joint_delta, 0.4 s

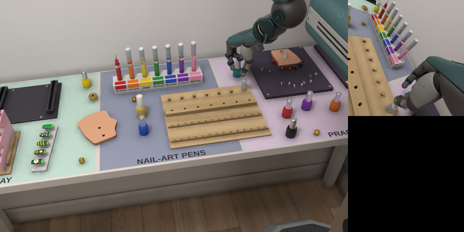R joints -31 64 129 -50 1, 386 215 82, 0 1 -100, 86 51 0, 10, tips 15 29 125, 15 65 126, 7 43 74. Torso joints 825. Base. Camera -391 500 674, 72 -9 -68, -17 -98 -5

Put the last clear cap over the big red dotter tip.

R522534503462495500t500500500i500500500m499500500
